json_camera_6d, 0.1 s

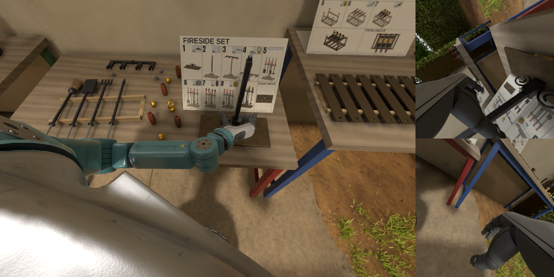R 346 616 427, 0 52 85, 55 -71 44, 50, tips 15 14 125, 21 80 125, 4 79 125. L 106 -80 574, 5 -70 71, -100 -6 1, 68, tips 15 10 124, 15 -102 125, 6 -44 74. Base. Head 33 59. Camera 1244, 0 -52 -85
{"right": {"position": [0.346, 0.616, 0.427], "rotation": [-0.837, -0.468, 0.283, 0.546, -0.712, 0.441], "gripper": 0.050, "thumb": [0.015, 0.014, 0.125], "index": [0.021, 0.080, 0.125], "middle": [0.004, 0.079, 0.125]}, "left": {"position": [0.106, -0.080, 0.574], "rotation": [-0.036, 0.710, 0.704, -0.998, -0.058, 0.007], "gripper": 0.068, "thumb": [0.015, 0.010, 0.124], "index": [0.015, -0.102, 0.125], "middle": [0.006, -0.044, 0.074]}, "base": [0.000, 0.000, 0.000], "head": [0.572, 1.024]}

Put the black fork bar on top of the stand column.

{"right": {"position": [0.346, 0.616, 0.427], "rotation": [-0.837, -0.468, 0.283, 0.546, -0.712, 0.440], "gripper": 0.050, "thumb": [0.015, 0.014, 0.125], "index": [0.021, 0.080, 0.126], "middle": [0.004, 0.080, 0.125]}, "left": {"position": [0.078, -0.090, 0.582], "rotation": [0.046, 0.745, 0.665, -0.999, 0.049, 0.014], "gripper": 0.049, "thumb": [0.015, -0.004, 0.123], "index": [0.014, -0.090, 0.125], "middle": [0.006, -0.044, 0.074]}, "base": [0.000, 0.000, 0.000], "head": [0.572, 1.024]}
